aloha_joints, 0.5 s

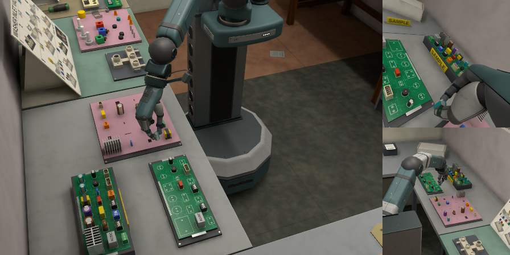R joints 44 48 68 29 21, 607 -484 104, 16 15 -98, 49 -87 -5, 3, tips 15 34 125, 16 59 125, 7 45 63. Torso joints 541. Base. Camera 1462 -667 909, -70 24 -67, 33 95 0
[0.761, 0.830, 1.179, 0.504, 0.371, 0.03, 0.015, 0.034, 0.125, 0.016, 0.059, 0.125, 0.007, 0.045, 0.063, 0.541, 0.000, 0.000, 0.000]

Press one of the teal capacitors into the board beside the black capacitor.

[0.730, 1.012, 0.865, 0.626, 0.433, 0.00, 0.016, 0.046, 0.121, 0.018, 0.048, 0.122, 0.007, 0.045, 0.063, 0.541, 0.000, 0.000, 0.000]
